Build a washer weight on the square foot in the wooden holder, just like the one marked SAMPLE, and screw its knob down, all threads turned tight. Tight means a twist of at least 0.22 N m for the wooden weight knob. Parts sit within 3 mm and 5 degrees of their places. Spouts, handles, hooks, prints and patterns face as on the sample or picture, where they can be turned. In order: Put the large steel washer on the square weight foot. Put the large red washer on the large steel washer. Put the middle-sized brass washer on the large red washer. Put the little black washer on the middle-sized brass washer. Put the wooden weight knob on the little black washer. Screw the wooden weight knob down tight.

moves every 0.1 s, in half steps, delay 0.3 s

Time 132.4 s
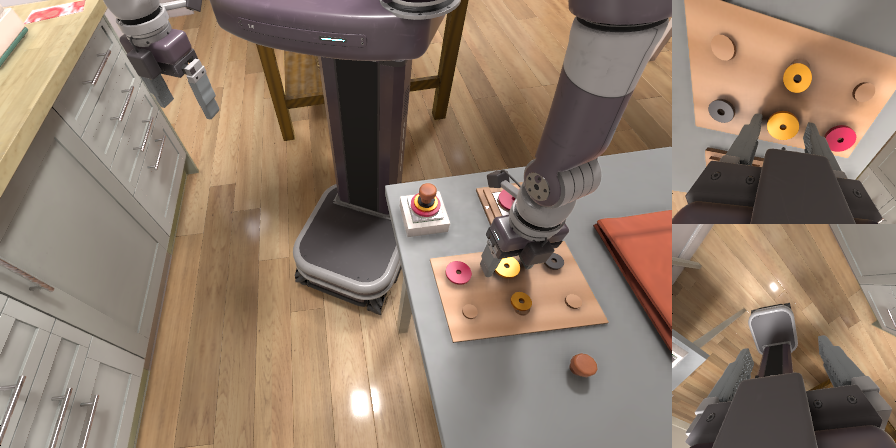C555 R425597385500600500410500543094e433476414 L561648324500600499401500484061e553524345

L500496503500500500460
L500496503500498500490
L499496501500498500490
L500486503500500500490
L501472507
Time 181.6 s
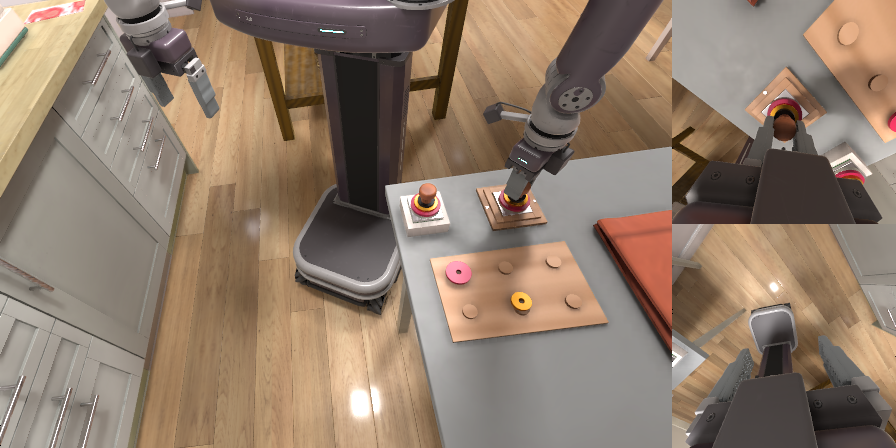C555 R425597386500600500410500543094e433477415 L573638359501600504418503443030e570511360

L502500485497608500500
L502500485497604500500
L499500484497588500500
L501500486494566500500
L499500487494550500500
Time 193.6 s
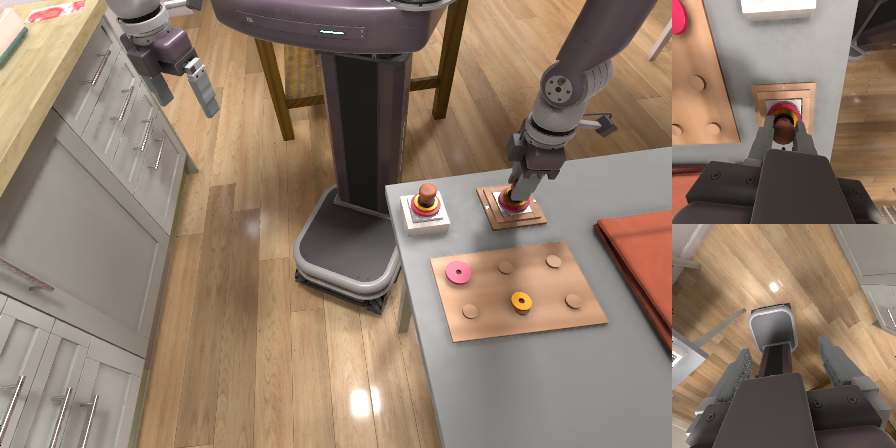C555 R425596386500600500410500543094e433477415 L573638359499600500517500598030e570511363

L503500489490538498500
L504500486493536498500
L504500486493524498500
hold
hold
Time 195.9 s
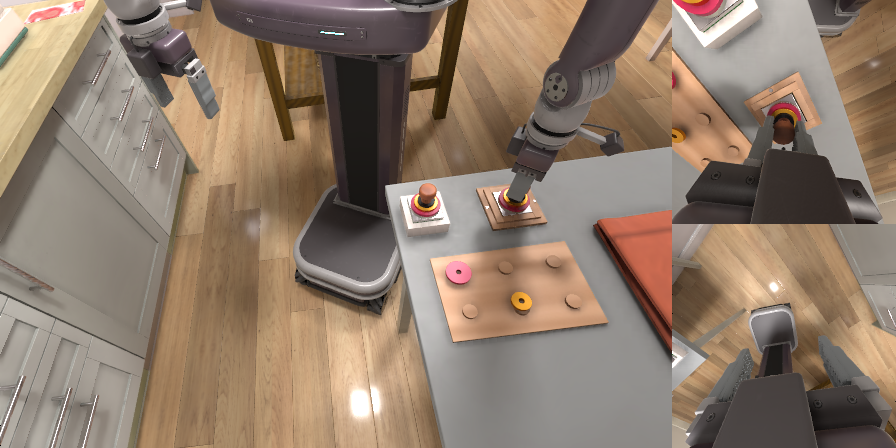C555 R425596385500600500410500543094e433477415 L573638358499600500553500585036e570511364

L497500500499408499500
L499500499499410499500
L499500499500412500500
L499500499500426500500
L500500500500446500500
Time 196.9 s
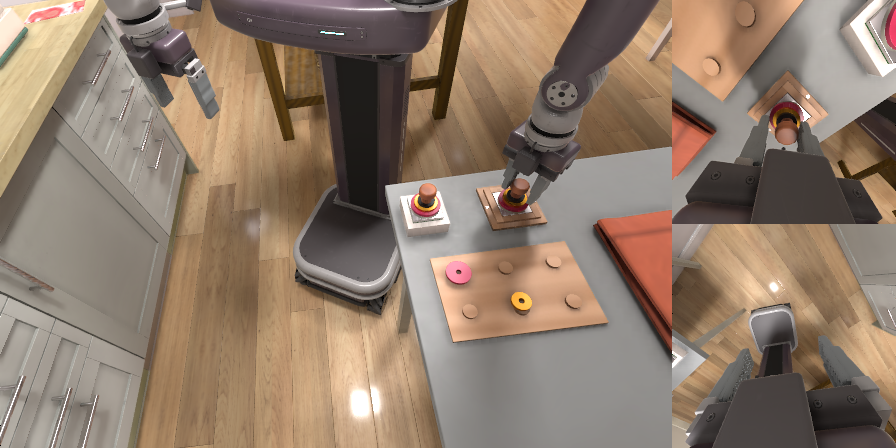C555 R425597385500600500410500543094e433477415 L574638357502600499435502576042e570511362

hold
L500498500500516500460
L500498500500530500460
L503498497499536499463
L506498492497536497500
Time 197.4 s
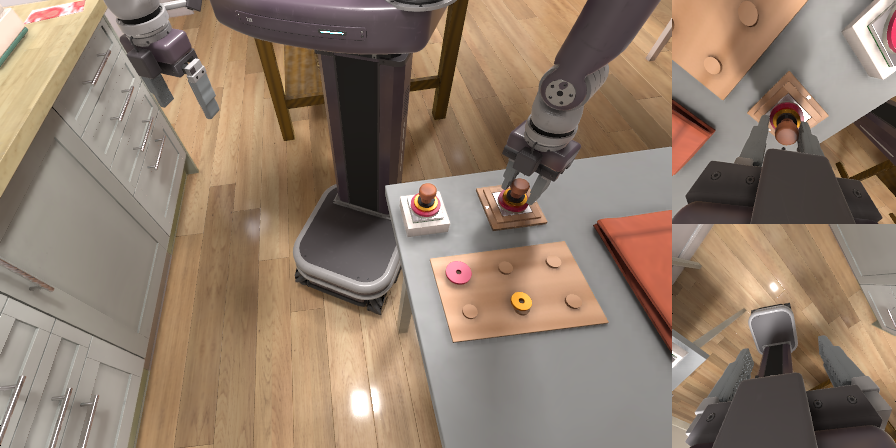C555 R425596385500600500410500543094e433477415 L574638357502600499435502576042e571511361

L506498492497538497500
L506498492496538498500
L506498492496538498500
L506498492496536498500
L506498492496536498500
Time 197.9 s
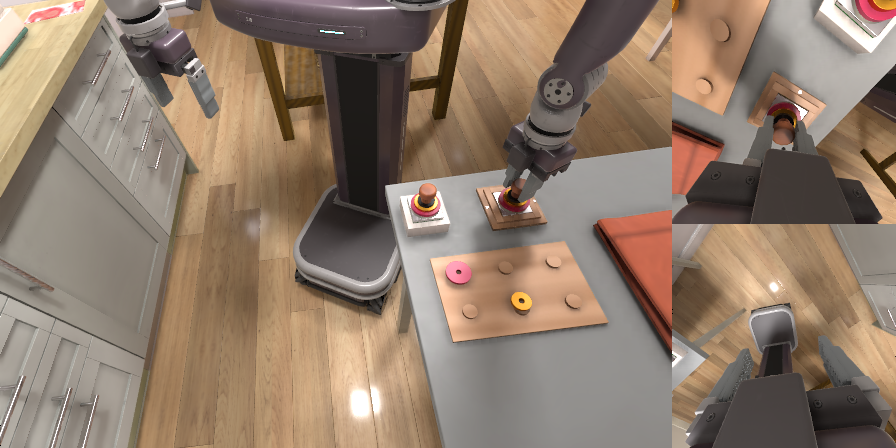C555 R425596386500600500410500543094e433477415 L573638358501600499460501591030e571511361

L505498490496536498500
L505498490495538497500
L505498490495538497500
L505498490493538498500
L506498489495538497500
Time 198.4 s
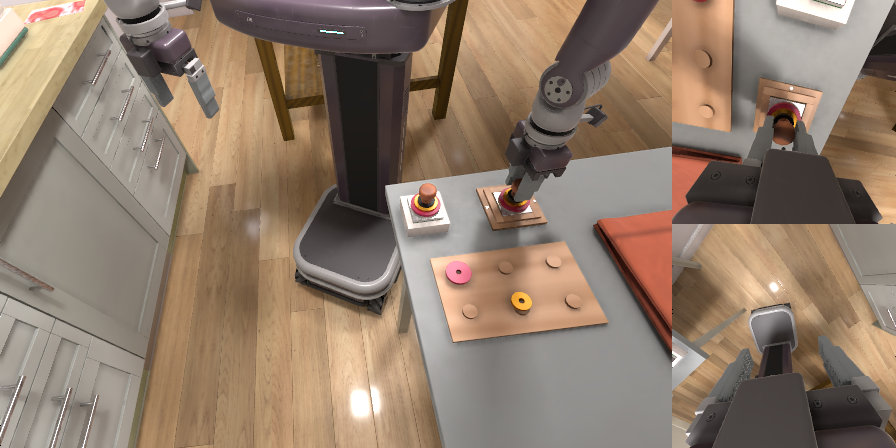C555 R425596386500600500410500543094e433477415 L573638358500600500491500600030e571511362

L506498489493536498500
L505498488493538498500
L505498488493538498500
L505500488492538497500
L505500488492538497500
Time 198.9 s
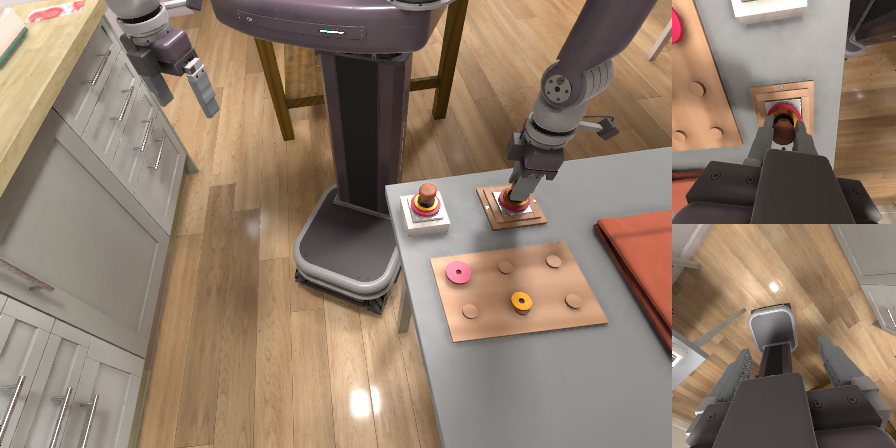C555 R425596386500600500410500543094e433477415 L573638359499600500524500597030e570511363

L504498486493534498500
L504498486493522498500
hold
hold
L499500499500500500500
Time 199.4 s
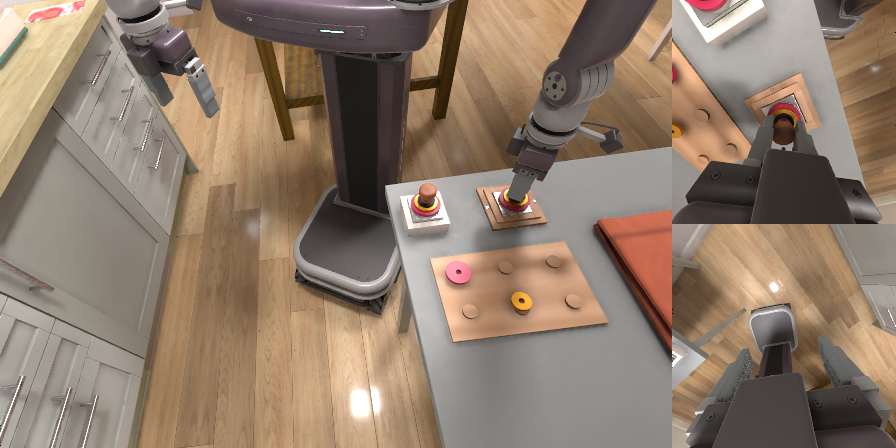C555 R425596386500600500410500543094e433477415 L573638359498600501553500585030e570511363

hold
hold
hold
L499498501500500500500
hold
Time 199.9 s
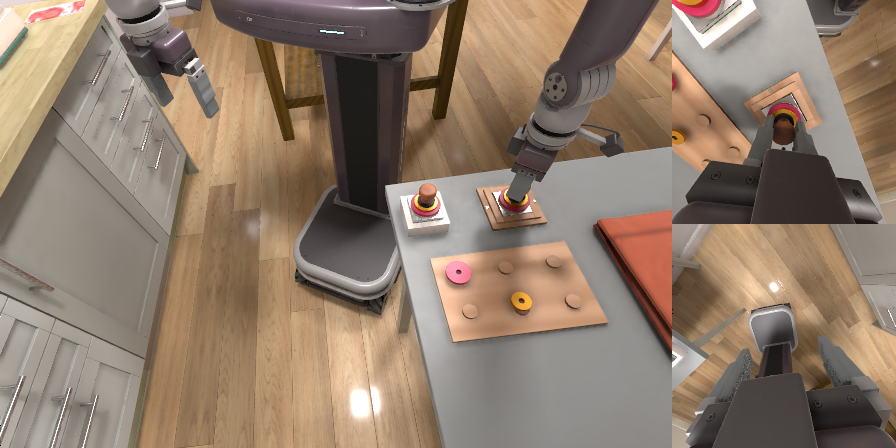C555 R425596385500600500410500543094e433477415 L573638359499600502557499582030e569511363

hold
hold
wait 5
L502498493490482498511
L503500489490462498500
L502500493494438500500
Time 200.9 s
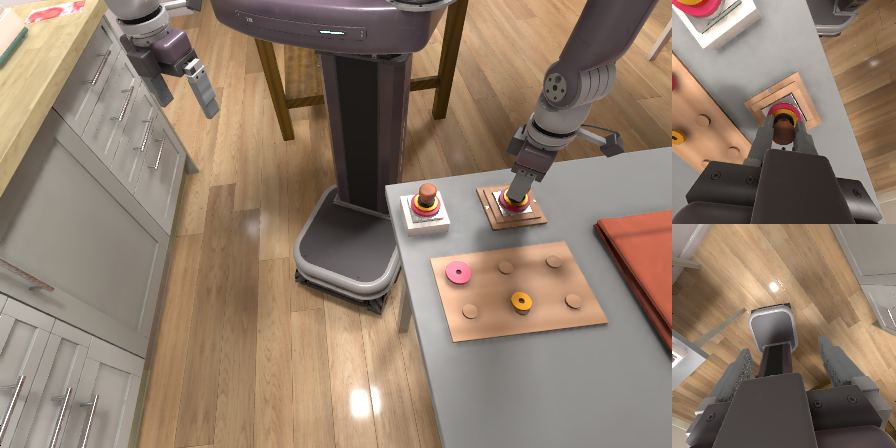C555 R425596385500600500410500543094e433477415 L573638359499600502557499582030e569511364

L500500497500420500500
L500500500500410500500
L497500500499410499500
L497500500499408499500
L499500499500412500500
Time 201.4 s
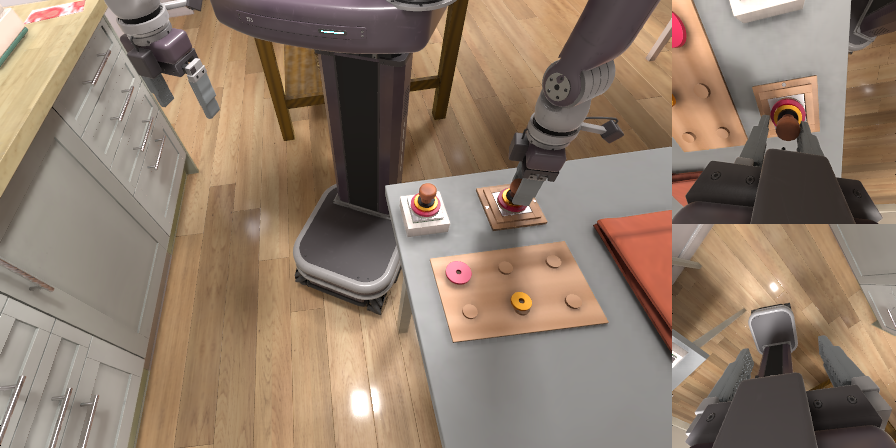C555 R425596385500600500410500543094e433477415 L574638357500600498519502598042e570511363

L499500499500428500500
L500500497499448499500
L501500499499470499500
L501498499
hold
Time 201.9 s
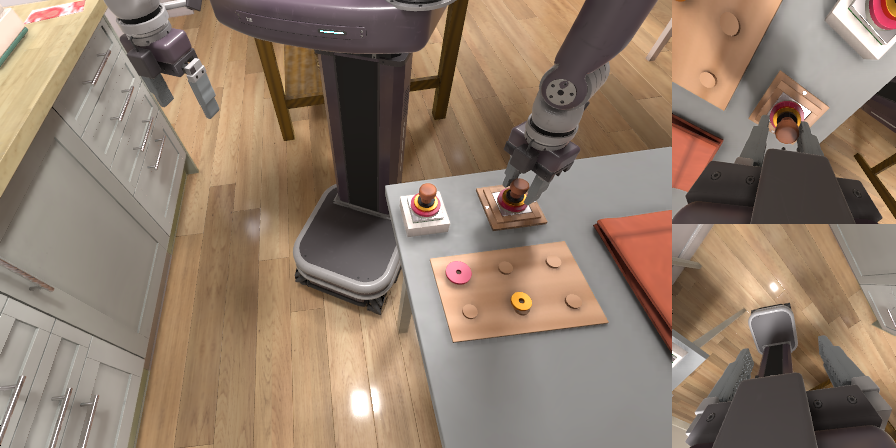C555 R425597385500600500410500543094e433477415 L574638357502600499445502584041e570511362

hold
L500498497499516501460
Re501500501 L500498497499530501500e506500497
L506498492497536497500
L506498492497538497500
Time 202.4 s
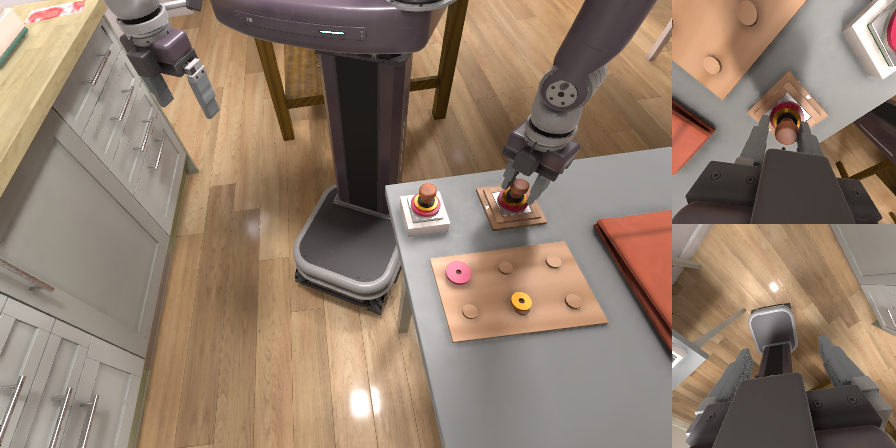C555 R425596385500600500410500543094e433477415 L574638357502600499435502576041e569511362

L506498492497538497500
L506498492496538498500
L506498492496538498500
L506498492496538498500
L506498492495538497500
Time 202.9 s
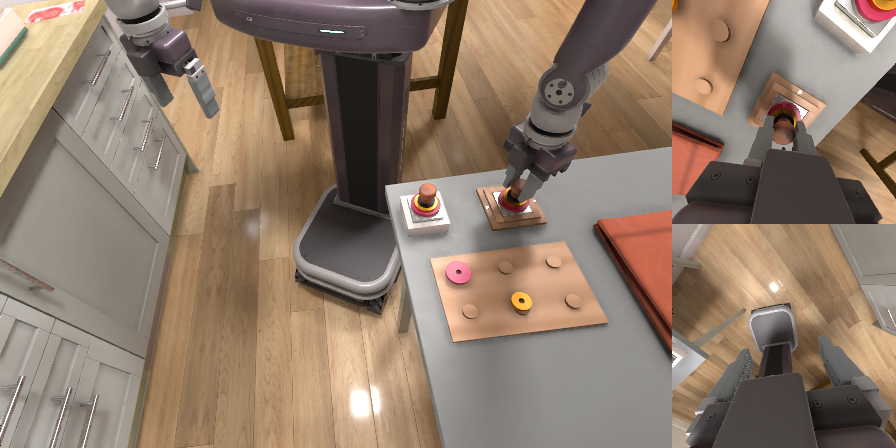C555 R425596385500600500410500543094e434477416 L573638358501600500459500591030e570511362

L505498490495538497500
L506498489496540498500
L506498489496540498500
L506498489493538498500
L506500489492538497500
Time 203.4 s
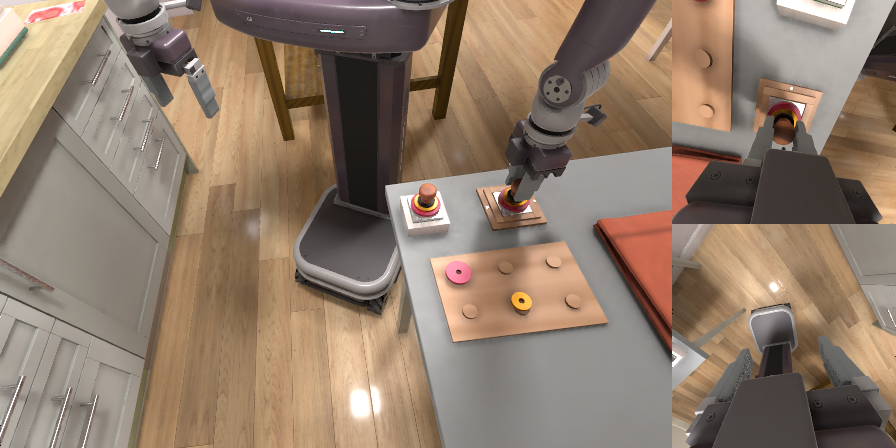C555 R425596386500600500410500543094e434477416 L573638358500600499491501600030e570511362

L505500488493538498500
L505498488495538497500
L505498488495538497500
L505500488493538498500
L505500488493538498500
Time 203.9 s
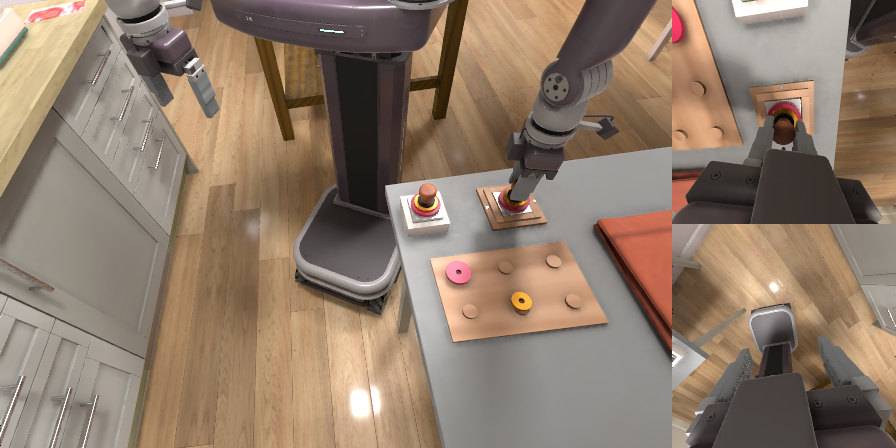C555 R425596386500600500410500543094e434477416 L573638359499600500524500597030e570511363

L504498486492536500500
L504498486492524500500
hold
hold
L503500495492488497523
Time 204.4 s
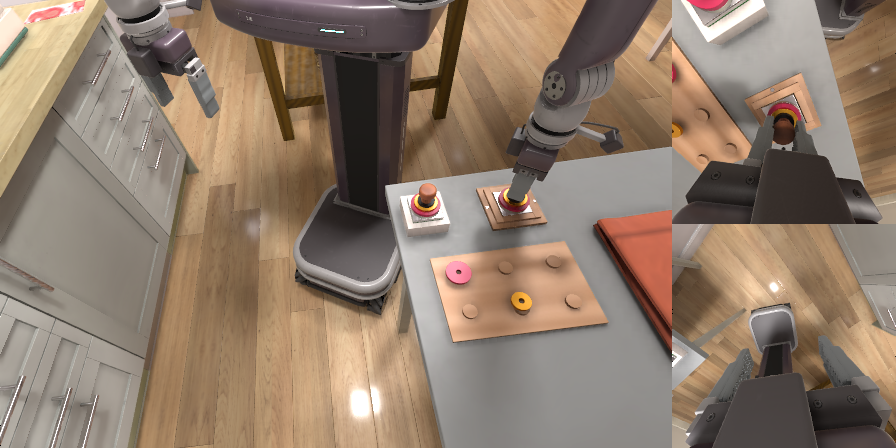C555 R425596386500600500410500543094e434477416 L573638359498600501553500585030e570511363

L501500501492470497500
Re501500501 L498500504494436500500e507498505
L500498506497406500500
Re501500501 L501498504499392499500e508498490
L500498503499388499500
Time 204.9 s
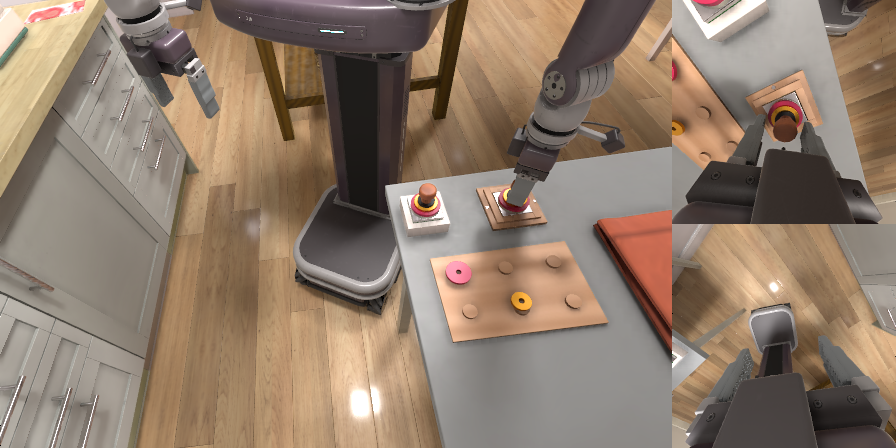C555 R425596385500600500410500543094e434477416 L574638358500600499548501588053e569511365

L497498503500390500500
L497498503500388500500
L500498503500388500500
L500498503500388500500
L500498503500388500500
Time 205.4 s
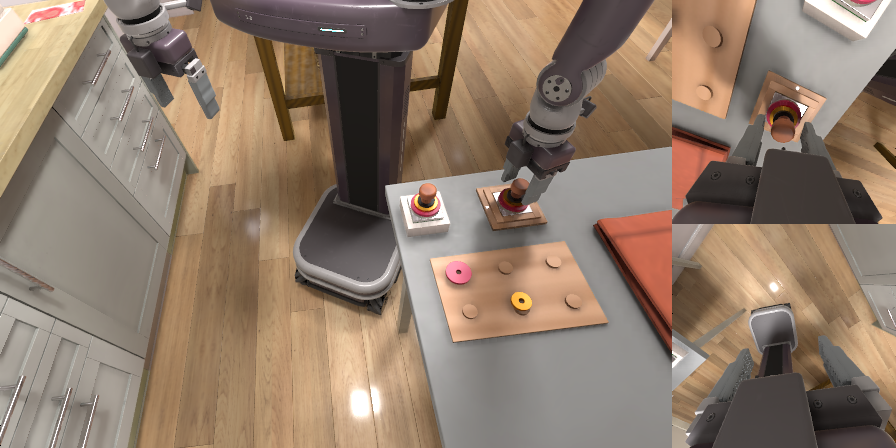C555 R425596385500600500410500543094e434477416 L574638359502600498457502590053e570511363

L500498503500388500500
L500498503500390500500
L498498504500388500500
L497498503500390500500
L497498503499388499500
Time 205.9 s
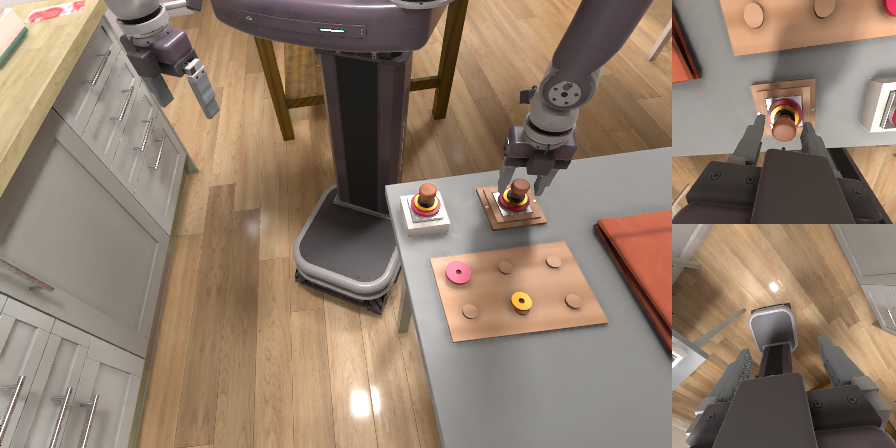C555 R425597385500600500410500543094e434477416 L574638359503600501401503510053e569511363

L500498503499388499500
L500498503500390500500
L498498504500390500500
L497498503500390500500
L497498503500388500500
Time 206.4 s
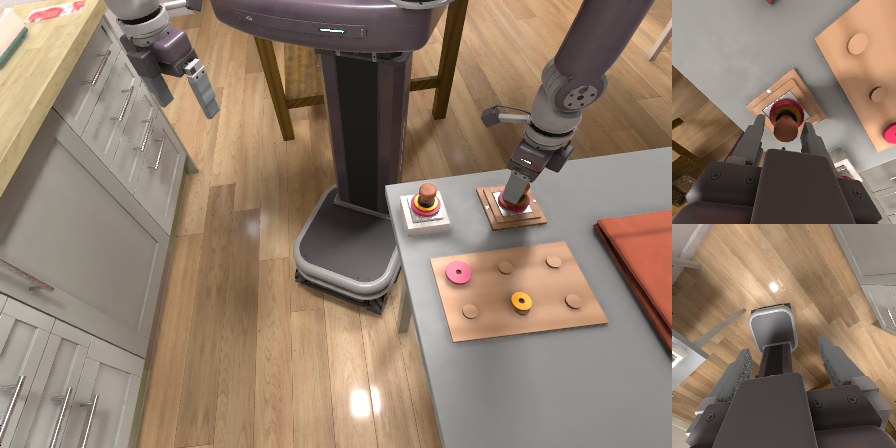C555 R425597385500600500410500543094e434477416 L574638359501600502440503420053e569511363

L497498503500388500500
L499498501500388497500
L499498501500388497500
L499498501500390500500
L497498503500392500500
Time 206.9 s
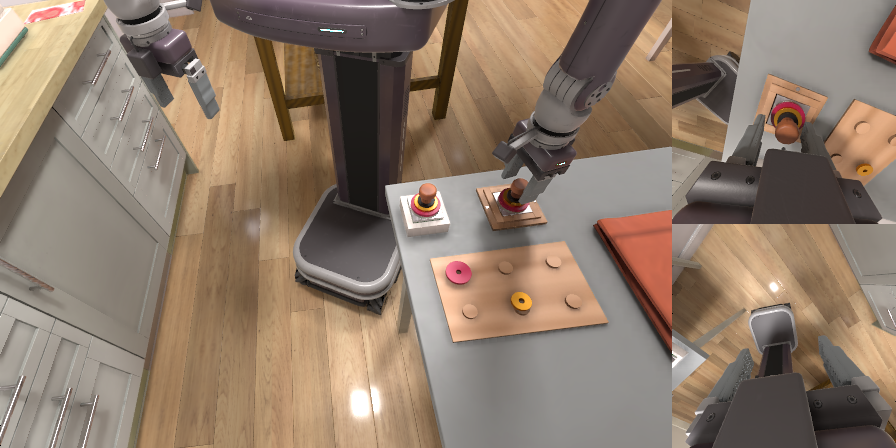C555 R425597385500600500410500543094e434477416 L573638359498600502536503407053e570511363

L499498501500412500500
L499498501499436499500
L499498501499466499500
hold
hold
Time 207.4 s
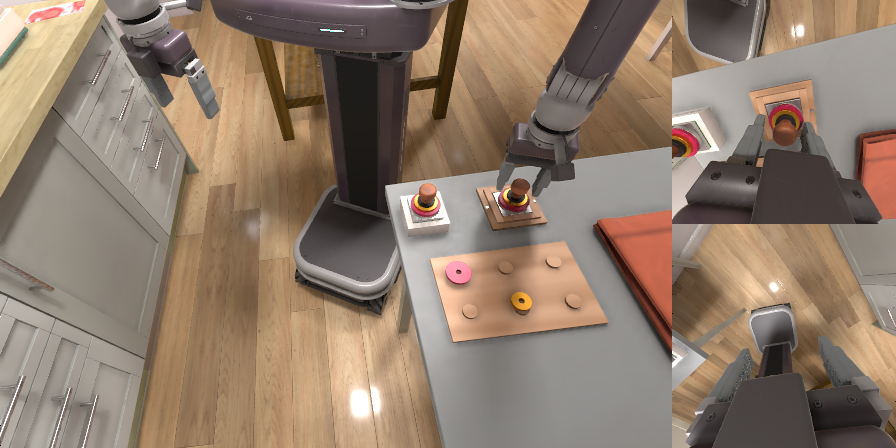C555 R425596385500600500410500543094e434477416 L573638359497600500597503477053e571511364

L499498501
hold
L500498500501500499492
L502498496502500496500
L500498494500506494460
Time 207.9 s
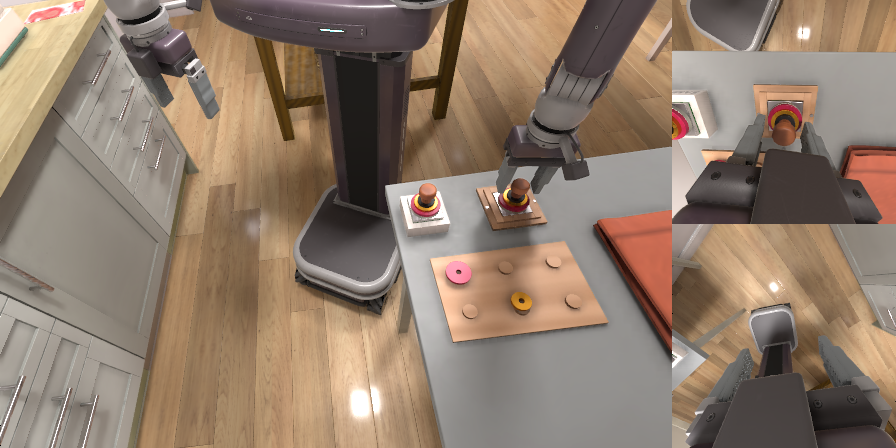C555 R425597385500600500410500543094e434477416 L573638359497600499600503491053e570511365

L500498497500518497460
L500498500500532497490
L500498500500546500490
L500498500500554500490
L500498500500558500500
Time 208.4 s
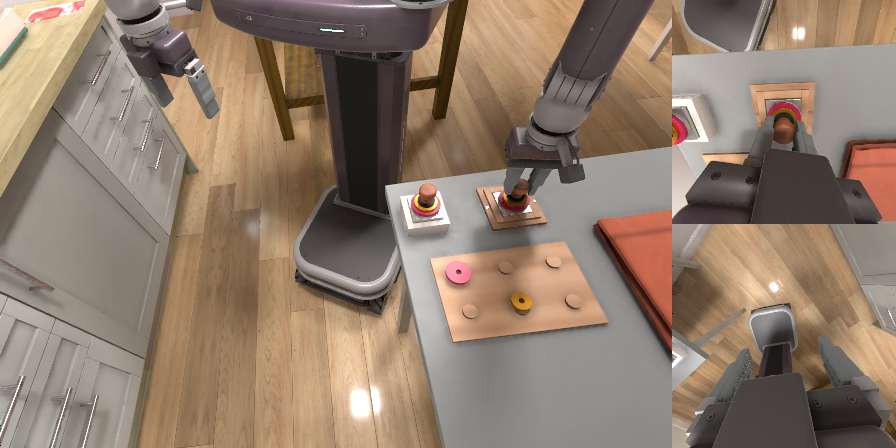C555 R425597385500600500410500543094e434477416 L574638358500600500599500483030e568511365

L500498500499558499500
L499498499499558499500
L499498499500558500500
L499498499499558501500
L500498500499556501500
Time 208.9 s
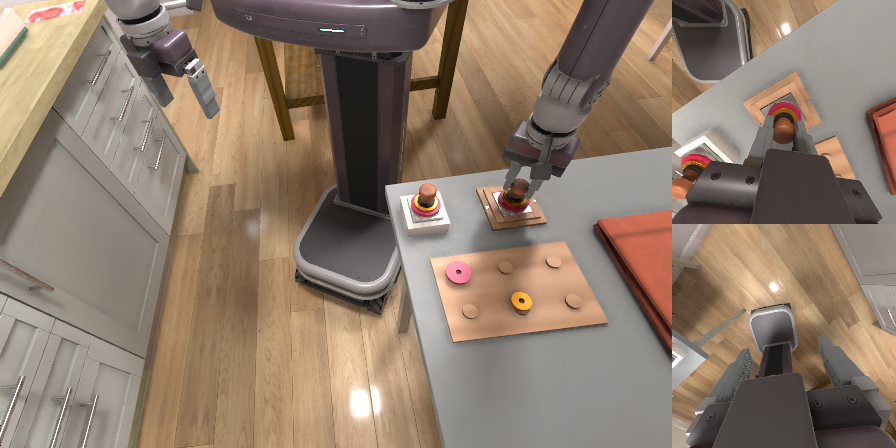C555 R425596385500600500410500543094e434477416 L574638358500600500579500438030e568511365

L500498500499556501500
L500498500497556500500
L499498499499558501500
L499498499499558501500
L500498500499556501500
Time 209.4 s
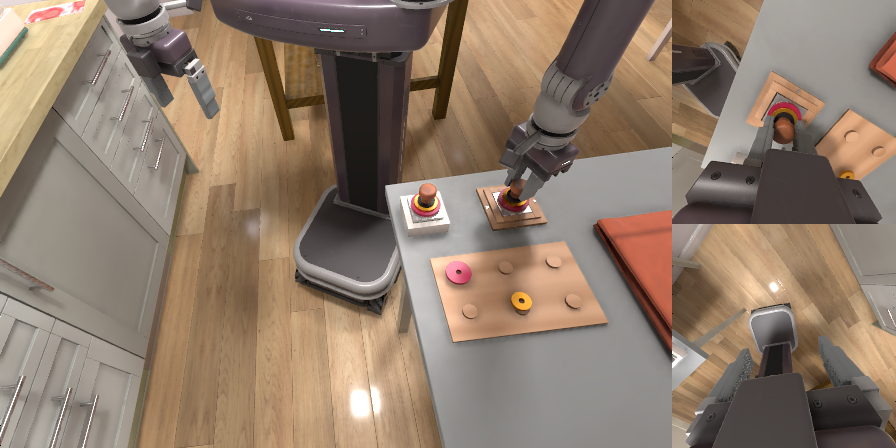C555 R425597385500600500410500543094e434477416 L574638358500600500537500407030e568511365

L500498500499556501500
L500498500499556501500
L499498501499556501500
L499498501499556501500
L499498501500558500500
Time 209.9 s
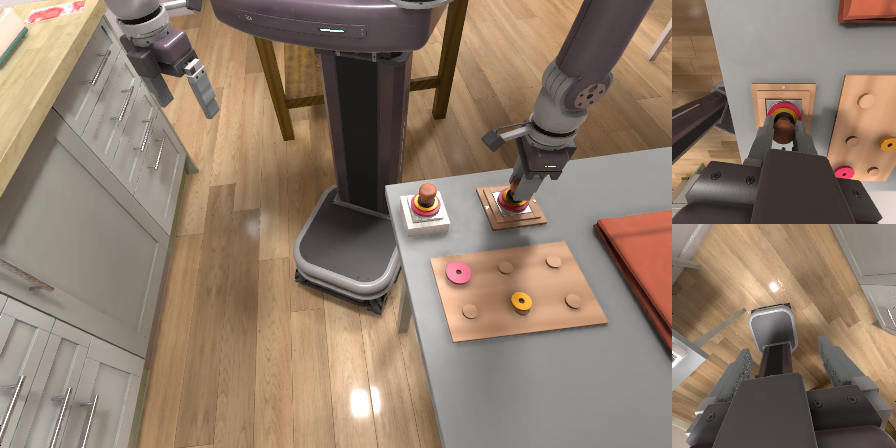C555 R425597385500600500410500543094e434477416 L574638358500600500485500401030e568511365

L499498501500558500500
L499498501500556500500
L499498501500556500500
L497498500500556500500
L497498500501558501500
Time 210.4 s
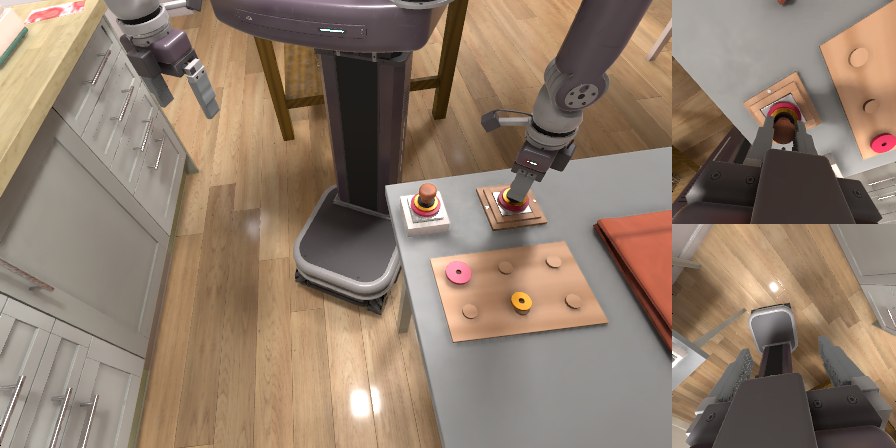C555 R425597385500600500410500543094e434477416 L574638358500600500438500422030e568512365

L499498501501558501500
L499498501500556503500
L499498501499556501500
L499498501500558500500
L500498500500558500500
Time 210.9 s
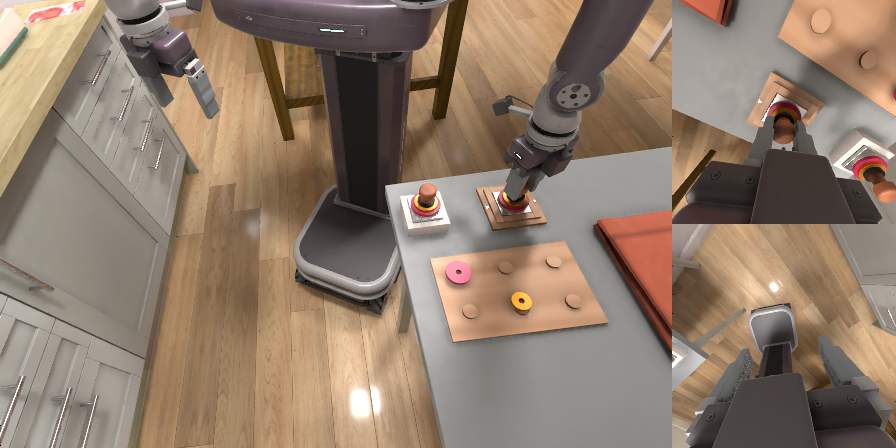C555 R425596385500600500410500543094e434477416 L574638358500600500407500463030e568511365

L500498500500556500500
L500498500500556500500
L500498500500556500500
L500498500500558500500
L500498500500556500500
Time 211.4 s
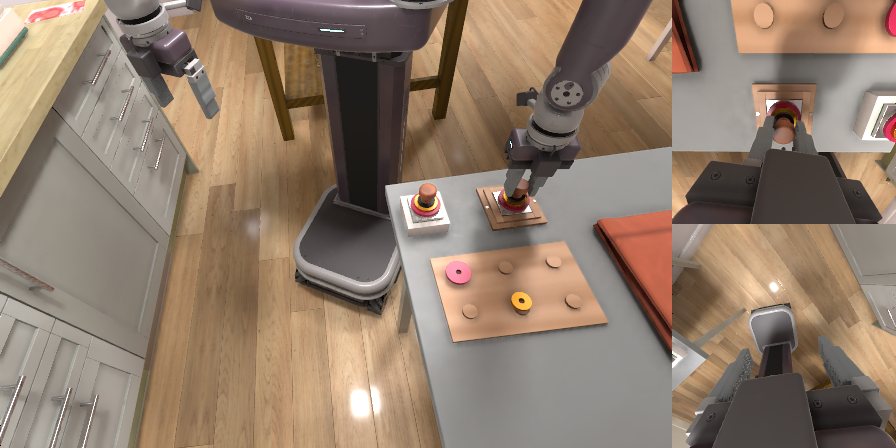C555 R425597385500600500410500543094e434477416 L574638358500600500401500514030e568512366

L500498500500556500500
L500498500500558500500
L500498500499558501500
L500498500499558501500
L501498499499558499500
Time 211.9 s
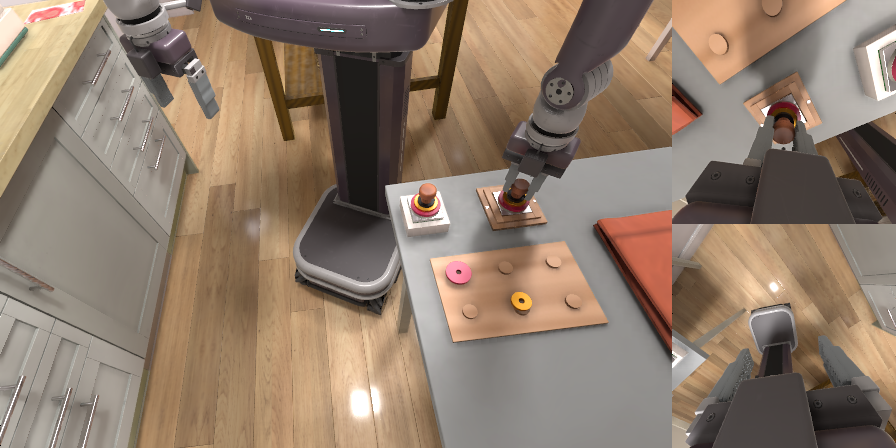C555 R425597385500600500410500543094e434477416 L573638358500600501421499561030e568512365

L501498499499558499500
L501498499499558499500
L503498497499560499500
L503498497499552499500
L503498497499538499500
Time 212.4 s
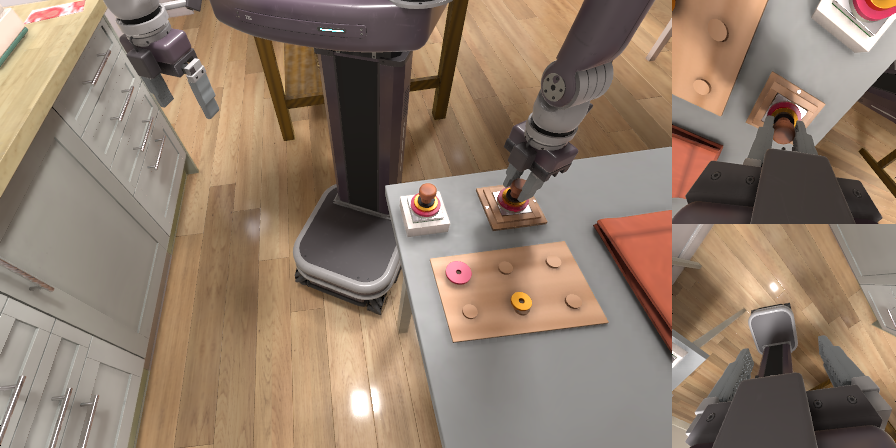C555 R425597385500600500410500543094e434477416 L573638359499600500462499592030e569512364

L502498496499528499500
L502498496499524499500
L502498496499524499500
L502498496499524499500
L502498496499534499500
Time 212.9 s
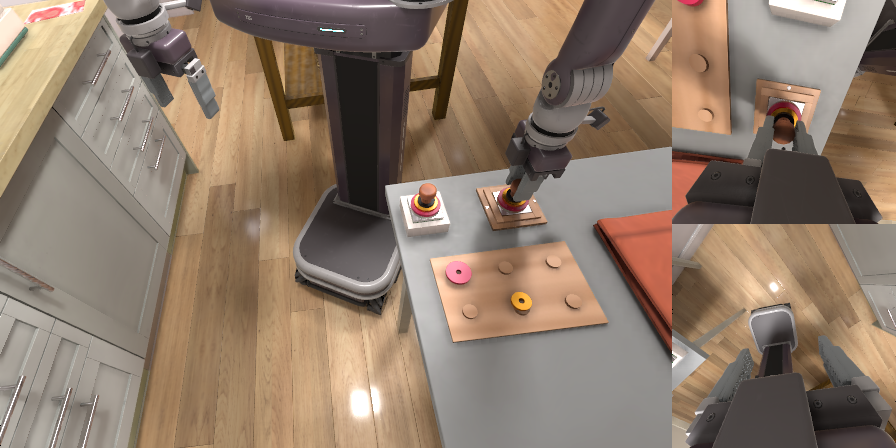C555 R425596385500600500410500543094e434477416 L573638359499600501494499600030e569512364

L502498496497548500500
L502498496497560500500
L502498496497564500500
L502498496497554500500
hold
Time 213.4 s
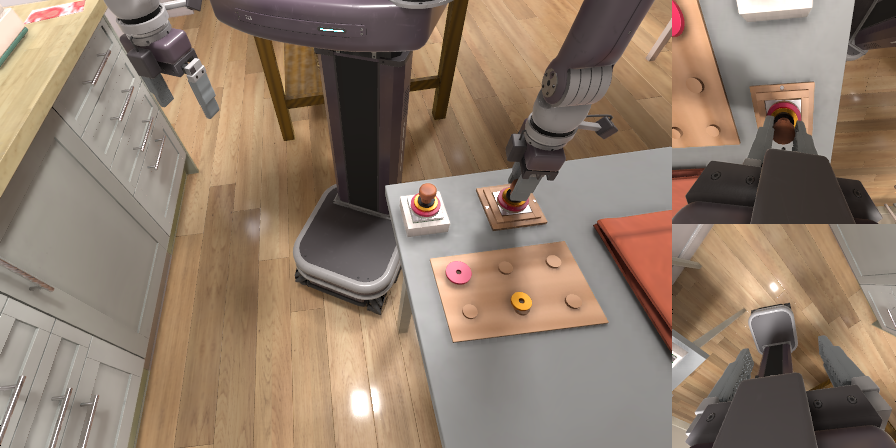C555 R425596385500600500410500543094e434477416 L573638359499600501521499598030e568512364

L500498494499516499500
hold
hold
L500498494497510500521
hold
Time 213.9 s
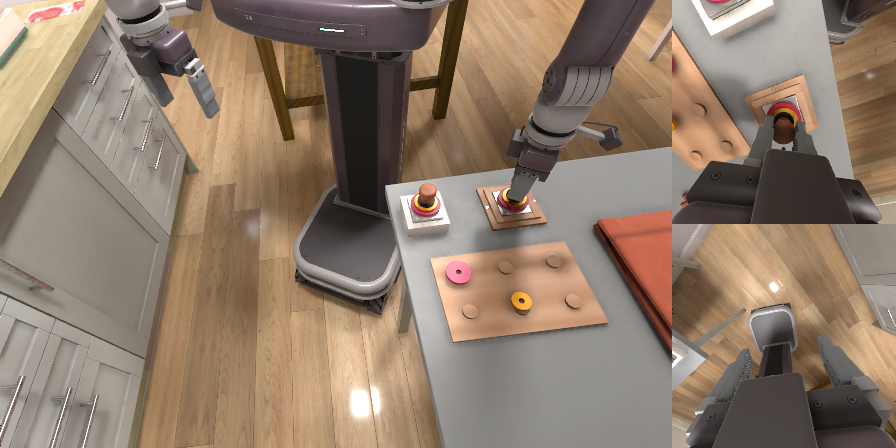C555 R425596385500600500410500543094e434477416 L573638359499600502544499590030e569512364

hold
hold
L500490503499502499540
L500480503499500499540
L499462501500500500513
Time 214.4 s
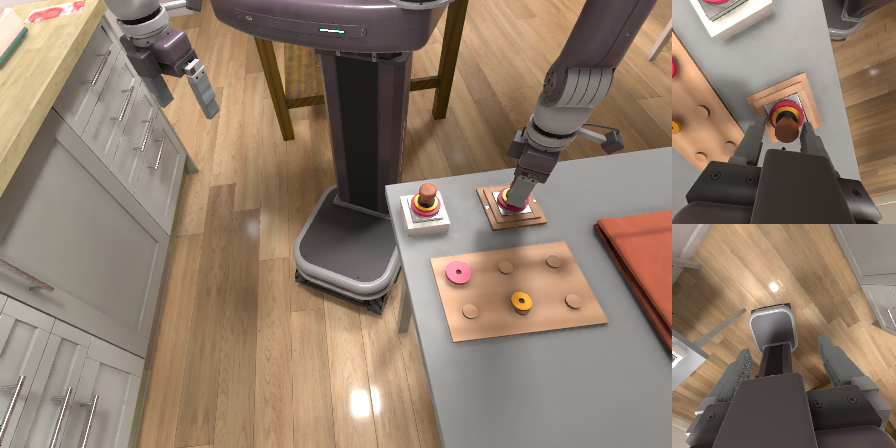C555 R425597385500600500410500543094e434477416 L574638358499600501548500588051e569512364

L499440501
L499424501
L499418501
L499426501
L498450504
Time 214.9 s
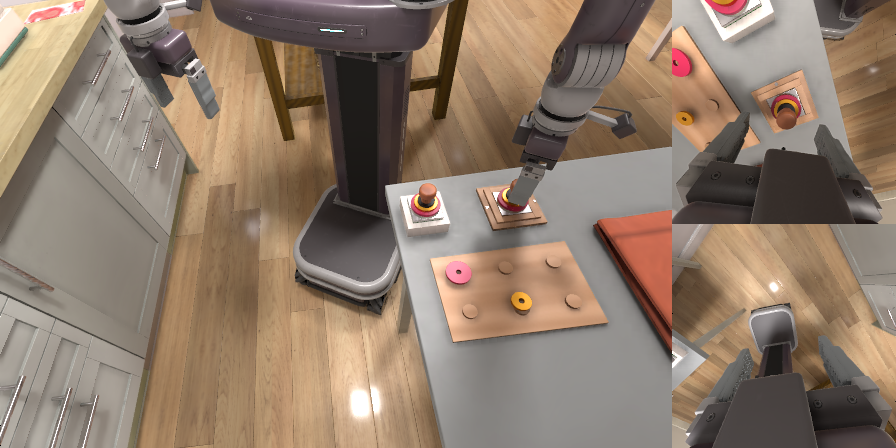C555 R425597385500600500410500543094e434477416 L574629358500600500548500587094e568504365

L498468504501500499500
L501474504
L498476504
L498480504
L499486501
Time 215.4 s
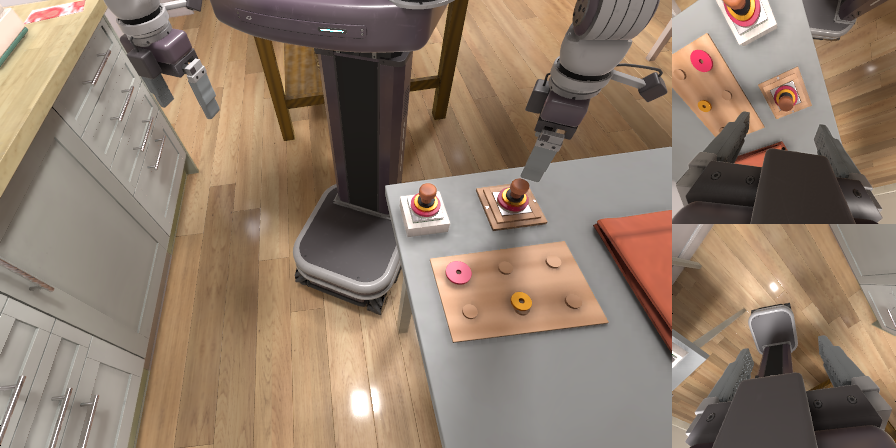C555 R425597385500600500410500543094e434477416 L574614358501600500549499587094e568488365

Re500498497 L499492501e495496507
Le492500510
Le488504514
Le488502514
Le489502512
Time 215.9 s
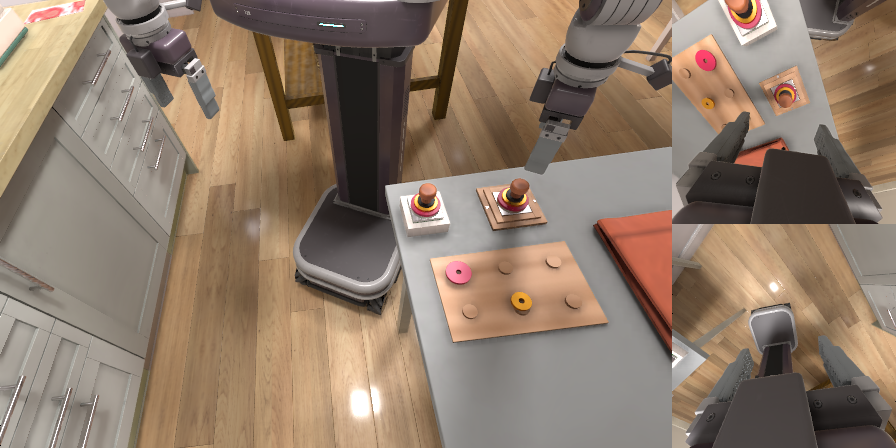C555 R425597385500600501410500543094e433476415 L574611358501600501549499587094e568484365

Le489502512
L496498501e488502511
Re500500500 Le487504512
hold
hold
hold
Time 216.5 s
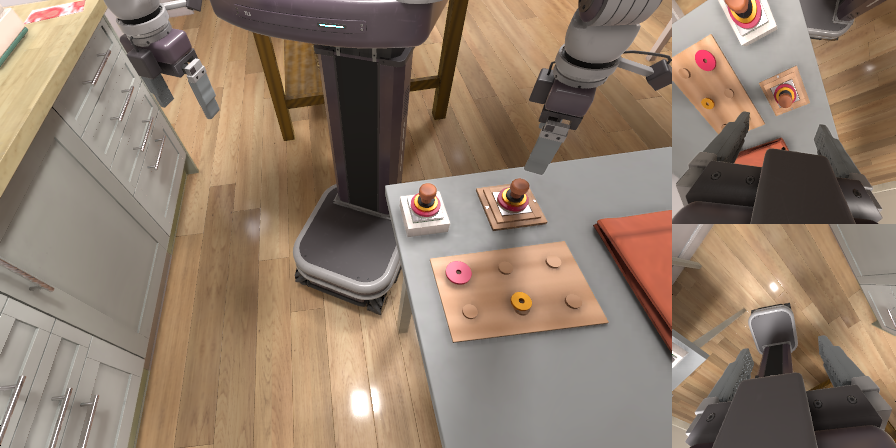C555 R425597385500600500410500543094e434477416 L574610358501600501548499587094e567484365

hold
hold
L499498501
hold
hold
hold
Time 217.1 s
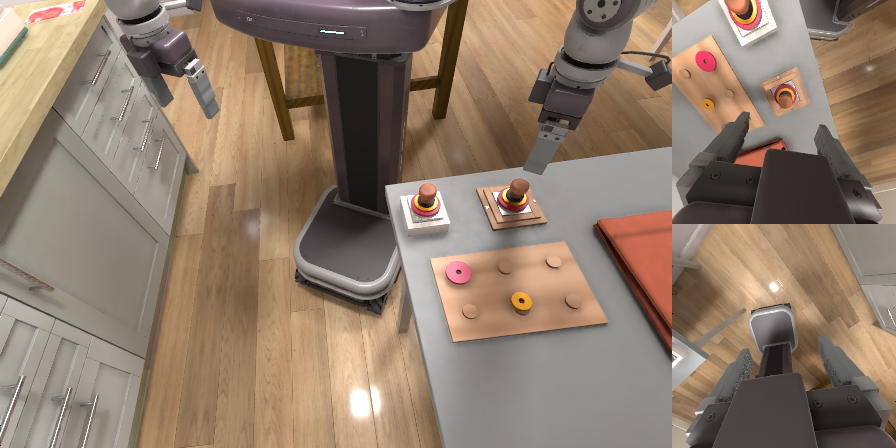C555 R425596385500600500410500543094e433477416 L573610358500600501549499587094e566484367

hold
hold
hold
hold
hold
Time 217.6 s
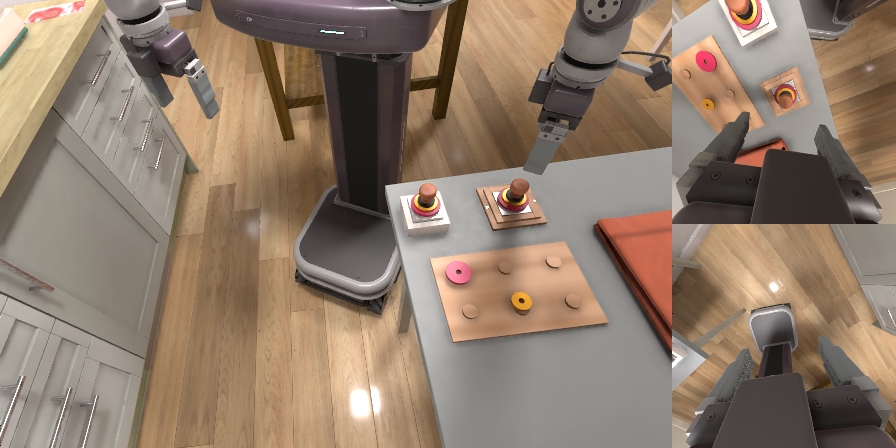C555 R425597385500600500410500543094e433477416 L573610358500600501549499587094e566484367

hold
hold
hold
hold
hold
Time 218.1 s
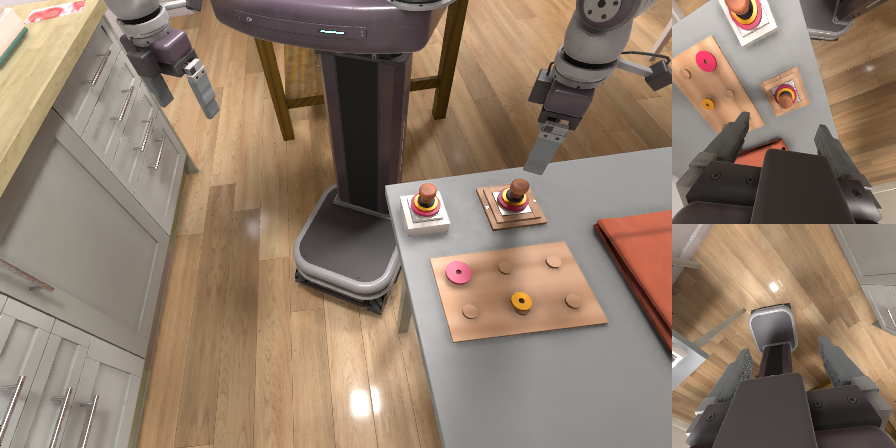C555 R425597385500600500410500543094e433477416 L573610358500600501549499587094e566484367

done
